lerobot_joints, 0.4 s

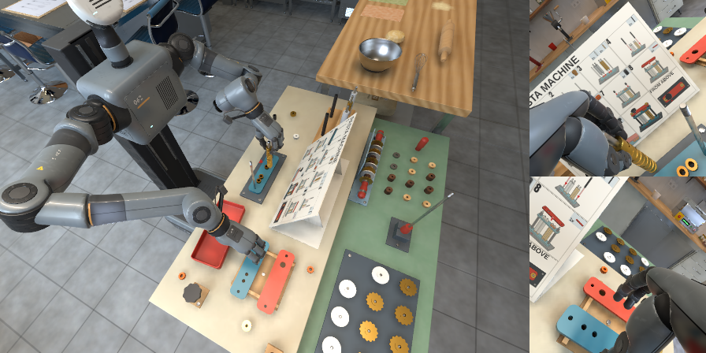R joints 80 84 -93 114 58 -46 65, 624 -280 132, 0 -1 -100, 100 0 0, 70, tips 17 3 124, 28 90 125, 6 90 124, -16 90 121. L joints 47 36 -42 123 32 -101 61, 543 47 190, 0 0 -100, -100 9 0, 12, tips 17 -32 124, 25 -61 125, 6 -58 125, -13 -53 121. Torso joints 610. Base. Camera 799 -430 857, -27 46 -85, 89 44 -5
{"right_j1.pos": 80.0, "right_j2.pos": 84.2, "right_j3.pos": -93.1, "right_j4.pos": 114.0, "right_j5.pos": 57.7, "right_j6.pos": -46.3, "right_j7.pos": 64.8, "right_grip.pos": 73, "right_thumb_x.pos": 16.7, "right_thumb_y.pos": 3.4, "right_thumb_z.pos": 123.5, "right_index_x.pos": 27.5, "right_index_y.pos": 90.0, "right_index_z.pos": 124.6, "right_middle_x.pos": 5.6, "right_middle_y.pos": 90.0, "right_middle_z.pos": 124.3, "right_ring_x.pos": -16.5, "right_ring_y.pos": 90.5, "right_ring_z.pos": 120.9, "left_j1.pos": 46.6, "left_j2.pos": 36.4, "left_j3.pos": -42.2, "left_j4.pos": 123.2, "left_j5.pos": 32.0, "left_j6.pos": -101.1, "left_j7.pos": 61.4, "left_grip.pos": 12, "left_thumb_x.pos": 17.0, "left_thumb_y.pos": -31.5, "left_thumb_z.pos": 123.5, "left_index_x.pos": 24.8, "left_index_y.pos": -61.2, "left_index_z.pos": 125.0, "left_middle_x.pos": 5.6, "left_middle_y.pos": -58.5, "left_middle_z.pos": 124.6, "left_ring_x.pos": -13.1, "left_ring_y.pos": -53.5, "left_ring_z.pos": 121.1, "t1.pos": 609.9, "forward.pos": 0.0, "left.pos": 0.0, "turn_left.pos": 0.0}

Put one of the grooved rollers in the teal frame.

{"right_j1.pos": 80.0, "right_j2.pos": 84.2, "right_j3.pos": -93.0, "right_j4.pos": 114.0, "right_j5.pos": 57.7, "right_j6.pos": -46.3, "right_j7.pos": 64.9, "right_grip.pos": 73, "right_thumb_x.pos": 16.6, "right_thumb_y.pos": 3.5, "right_thumb_z.pos": 123.5, "right_index_x.pos": 27.7, "right_index_y.pos": 89.8, "right_index_z.pos": 124.6, "right_middle_x.pos": 5.6, "right_middle_y.pos": 90.3, "right_middle_z.pos": 124.3, "right_ring_x.pos": -16.9, "right_ring_y.pos": 90.5, "right_ring_z.pos": 120.9, "left_j1.pos": 48.4, "left_j2.pos": 30.5, "left_j3.pos": -49.0, "left_j4.pos": 122.5, "left_j5.pos": 27.8, "left_j6.pos": -102.4, "left_j7.pos": 65.7, "left_grip.pos": 0, "left_thumb_x.pos": 20.8, "left_thumb_y.pos": -49.7, "left_thumb_z.pos": 117.5, "left_index_x.pos": 23.8, "left_index_y.pos": -47.8, "left_index_z.pos": 120.1, "left_middle_x.pos": 5.6, "left_middle_y.pos": -54.3, "left_middle_z.pos": 122.7, "left_ring_x.pos": -13.6, "left_ring_y.pos": -54.3, "left_ring_z.pos": 121.1, "t1.pos": 610.0, "forward.pos": 0.0, "left.pos": 0.0, "turn_left.pos": 0.0}
